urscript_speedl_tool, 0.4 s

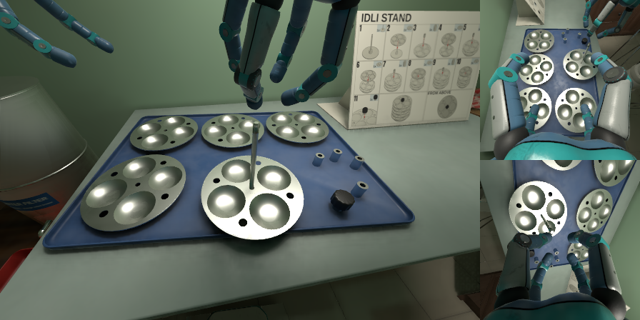R 29 54 179, -7 94 33, 52 -25 82, 37, tips 0 -25 123, 25 0 124, 0 25 123, -25 0 123. L -179 0 262, 78 62 8, 50 -55 -67, 114, tips 0 64 123, 64 0 123, 0 -63 123, -63 0 123. Base. Head -6 42. Camera 258, 0 67 74, 100 0 0

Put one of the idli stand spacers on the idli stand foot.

speedl(in_tool([-0.108, 0.104, 0.098, 0.06, 0.02, -0.13]), a=5) # right
rq_move(174) # right
set_thumb([0.000, 0.000, 0.000]) # right
set_index([0.000, 0.000, 0.000]) # right
set_middle([0.000, 0.000, 0.000]) # right
set_ring([0.000, 0.000, 0.000]) # right
speedl(in_tool([0.000, 0.000, 0.000, 0.00, 0.00, 0.00]), a=5) # left
rq_move(25) # left
set_thumb([0.000, 0.000, 0.000]) # left
set_index([0.000, 0.000, 0.000]) # left
set_middle([0.000, 0.000, 0.000]) # left
set_ring([0.000, 0.000, 0.000]) # left
set_base([0.000, 0.000, 0.000])
set_head([0.00, 0.00])
